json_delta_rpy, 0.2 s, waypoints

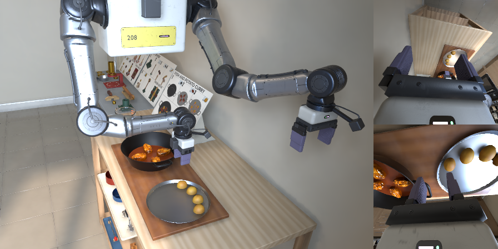R 247 76 125, -1 0 -100, 100 4 -1, 45. L 665 258 387, 0 1 -100, 0 -100 -1, 94. Base. Camera 1157 -384 786, -79 41 -45, 44 90 5

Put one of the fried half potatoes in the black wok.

{"right": {"position": {"x": 60.4, "y": 1.3, "z": -9.0}, "rotation": {"roll": 0.0, "pitch": -0.2, "yaw": 0.5}, "grip": 0.45}, "left": {"position": {"x": -0.1, "y": -0.1, "z": -0.1}, "rotation": {"roll": 0.0, "pitch": 0.1, "yaw": 0.0}}, "base": {"forward": -0.1, "left": 0.0, "turn_left": 0.0}}
